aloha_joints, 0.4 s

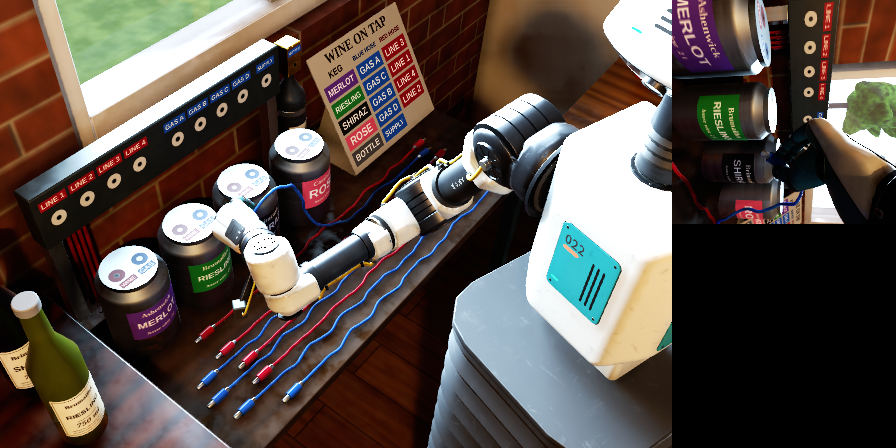R joints -12 34 101 -35 -101 45, 247 -566 218, -55 -55 -63, 53 -81 25, 9, tips 16 35 125, 21 59 127, 4 58 127, -12 51 123, -28 52 109. Torso joints 452. Base. Camera 608 303 1187, -38 -58 -72, -85 53 1
[-0.211, 0.594, 1.763, -0.617, -1.769, 0.794, 0.10, 0.016, 0.035, 0.125, 0.021, 0.059, 0.127, 0.004, 0.058, 0.127, -0.012, 0.051, 0.123, -0.028, 0.052, 0.109, 0.452, 0.000, 0.000, 0.000]

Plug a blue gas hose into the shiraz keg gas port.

[-0.309, 0.778, 1.667, -0.579, -1.769, 0.682, 0.00, 0.017, 0.057, 0.117, 0.020, 0.044, 0.121, 0.005, 0.049, 0.123, -0.012, 0.050, 0.122, -0.027, 0.052, 0.109, 0.452, 0.000, 0.000, 0.000]
